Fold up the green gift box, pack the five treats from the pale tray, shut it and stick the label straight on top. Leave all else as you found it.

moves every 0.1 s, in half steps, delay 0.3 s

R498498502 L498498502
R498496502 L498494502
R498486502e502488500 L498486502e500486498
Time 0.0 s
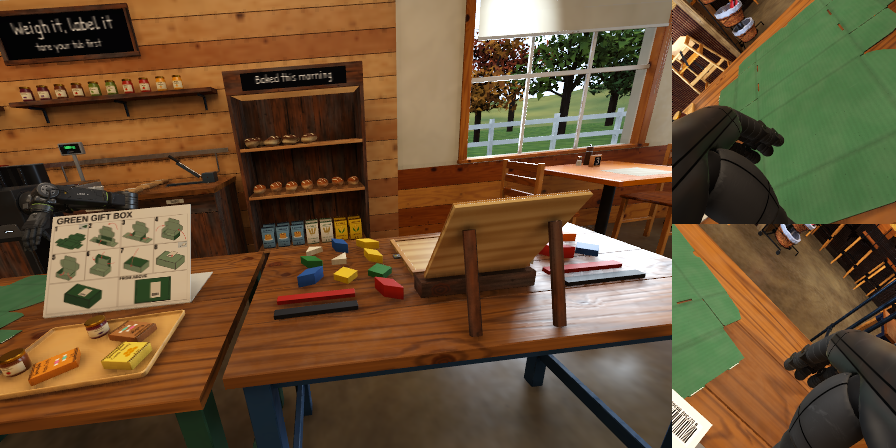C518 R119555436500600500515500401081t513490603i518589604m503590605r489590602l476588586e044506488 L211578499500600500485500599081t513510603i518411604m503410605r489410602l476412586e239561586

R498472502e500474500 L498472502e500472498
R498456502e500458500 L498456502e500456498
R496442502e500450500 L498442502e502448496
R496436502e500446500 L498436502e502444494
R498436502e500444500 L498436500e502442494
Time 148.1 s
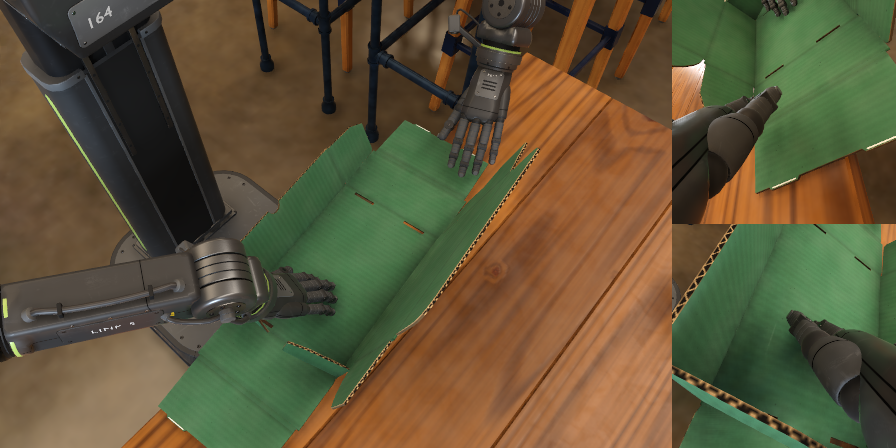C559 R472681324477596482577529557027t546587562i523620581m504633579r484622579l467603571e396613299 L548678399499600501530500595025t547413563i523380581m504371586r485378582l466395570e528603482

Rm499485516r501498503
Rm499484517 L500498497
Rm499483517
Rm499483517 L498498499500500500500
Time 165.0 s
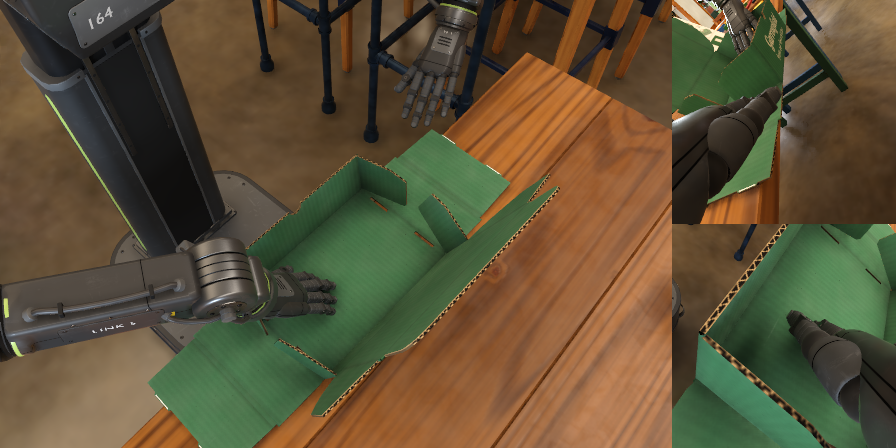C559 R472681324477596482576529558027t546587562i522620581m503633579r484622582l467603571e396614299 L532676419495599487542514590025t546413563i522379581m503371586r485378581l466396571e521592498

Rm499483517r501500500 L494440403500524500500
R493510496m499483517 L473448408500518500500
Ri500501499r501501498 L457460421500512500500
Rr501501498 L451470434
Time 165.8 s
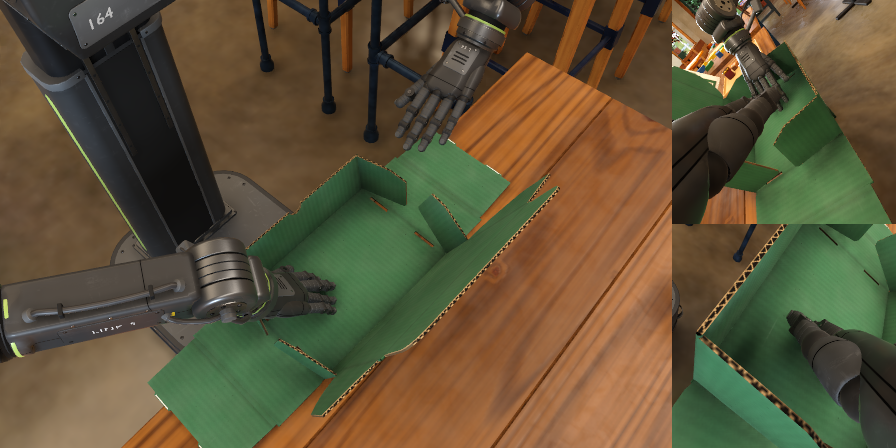C559 R472680324478596482577528558026t546587562i523620582m504632581r485620584l467603571e396613299 L529657391492599489561514578025t546413563i522379581m503371586r485378582l466396571e531596481

Rm499480518
Rm499480519r500501499
Rm499479519r499502500
Rr499501501
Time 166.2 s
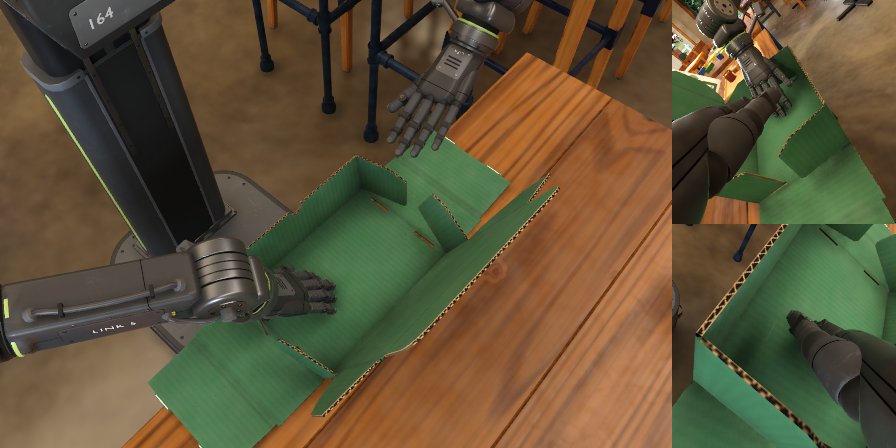C559 R472680324478596482576528558026t546587562i523620581m503632582r486621581l467603571e396613299 L527657389492599489561514578025t546413563i522379581m503371586r485378582l466396571e532597479

Rm499477520
Rr500499501 L497500497500502500500
Rm499476520r500499501
Rm499476521
Rm499475521
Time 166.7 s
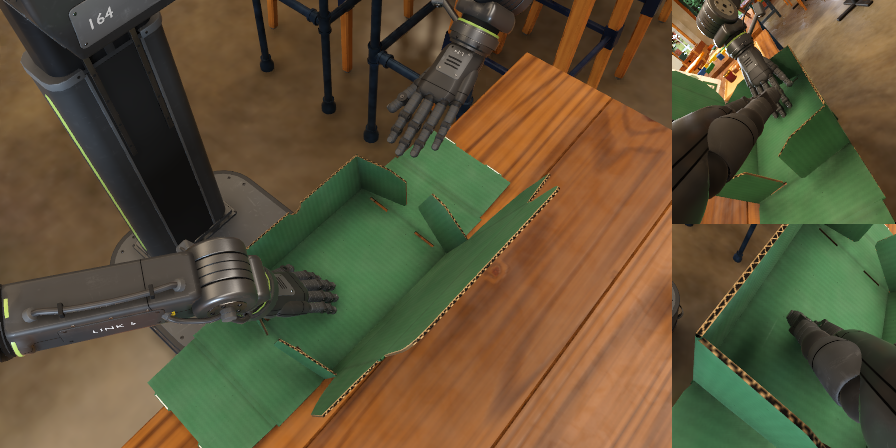C559 R472680324478596482576528558026t546587562i523620581m503631582r485622581l467603571e396613299 L527657389492599489561514578025t546413563i522379581m503371586r485378582l466396571e531597479

hold
Rm500474521
Lm500499498r500499498l500499499
Rm500473521 Lt509507503i499504505m500501500
Lt519528517i498512512m500508508r501503503l501500500
Rm500472521 Lt512552532i496524519m500520515r502513511l503505506
Rm500473521 Lt483571537i497525517m500528516r503520515l506508509
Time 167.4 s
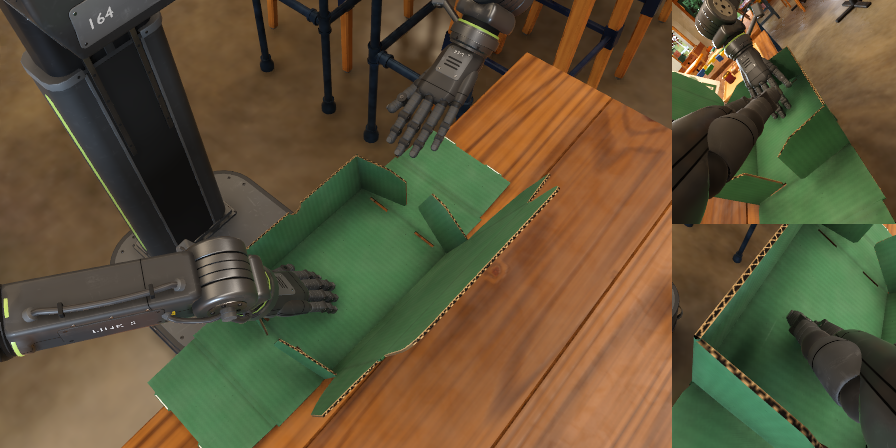C559 R472680324478596482576528558026t546587562i523620581m503631583r485622582l467603571e396613299 L527657389491599489561514578025t546413563i522379581m503371586r485378582l466396571e532597479

Lt451572524i498516509m500527511r503522512l508513512
Lt458546510i499510504m500517505l506509508
Lt473524499m500510502
Lr500503500l502504503
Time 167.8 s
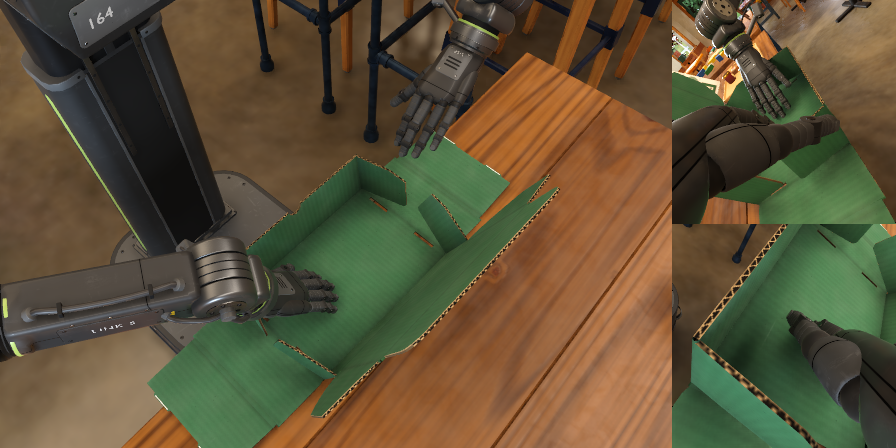C559 R472680324479596482577528558025t546587562i523620581m504629585r485622582l467603571e395613299 L527657389491599489561514578054t560462594i519401600m503391600r487394596l470400576e532597479

Lt494504499r500503500
Lt512493501i501493497m500498500r500502500
Lt537470498i502484493m500488497r500494498l499499499
Lt548444483i504472483m500478493r498487495l497497498
